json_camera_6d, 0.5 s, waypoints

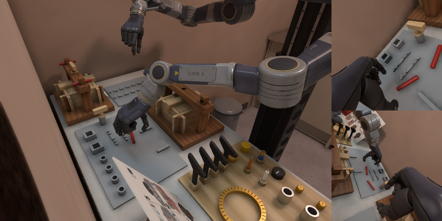R -122 -246 856, -5 91 42, -21 40 -89, 21, tips 15 22 124, 15 72 125, 6 43 74, -10 40 66, -22 39 60. L -116 71 714, 1 80 59, 96 -18 23, 44, tips 15 -6 121, 15 -87 122, 6 -44 74, -10 -40 66, -21 -39 59. Base. Camera 549, 0 -81 -59
{"right": {"position": [-0.122, -0.246, 0.856], "rotation": [0.977, 0.128, -0.172, -0.210, 0.398, -0.893], "gripper": 0.021, "thumb": [0.015, 0.022, 0.124], "index": [0.015, 0.072, 0.125], "middle": [0.006, 0.043, 0.074], "ring": [-0.010, 0.040, 0.066], "little": [-0.022, 0.039, 0.060]}, "left": {"position": [-0.116, 0.071, 0.714], "rotation": [-0.294, -0.565, 0.771, 0.956, -0.181, 0.232], "gripper": 0.044, "thumb": [0.015, -0.006, 0.121], "index": [0.015, -0.087, 0.122], "middle": [0.006, -0.044, 0.074], "ring": [-0.010, -0.040, 0.066], "little": [-0.021, -0.039, 0.059]}, "base": [0.000, 0.000, 0.000]}

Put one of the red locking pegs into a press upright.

{"right": {"position": [-0.122, -0.246, 0.855], "rotation": [0.977, 0.128, -0.172, -0.210, 0.397, -0.893], "gripper": 0.021, "thumb": [0.015, 0.022, 0.124], "index": [0.016, 0.072, 0.126], "middle": [0.006, 0.044, 0.073], "ring": [-0.010, 0.040, 0.066], "little": [-0.022, 0.039, 0.060]}, "left": {"position": [-0.117, 0.096, 0.733], "rotation": [-0.294, -0.565, 0.771, 0.956, -0.181, 0.232], "gripper": 0.017, "thumb": [0.017, -0.025, 0.106], "index": [0.017, -0.070, 0.107], "middle": [0.006, -0.044, 0.074], "ring": [-0.010, -0.040, 0.066], "little": [-0.021, -0.039, 0.060]}, "base": [-0.001, 0.000, 0.000]}
